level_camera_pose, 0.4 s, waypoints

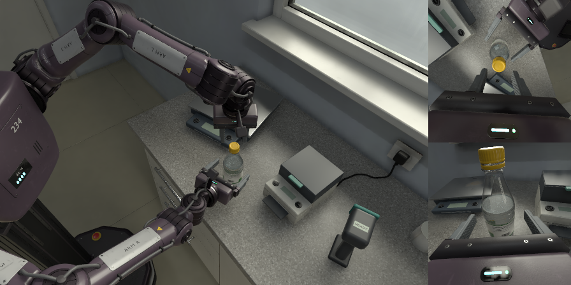R 41 782 542, 52 29 80, 84 0 -55, 100. L 46 649 562, 0 100 10, -100 0 -1, 50. Camera 892, -1 77 64, 100 1 0
R510696385552529580584500445100 L511662390500600510400500499050

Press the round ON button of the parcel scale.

R502691373553529580584500445105 L503663409501600506404502472041
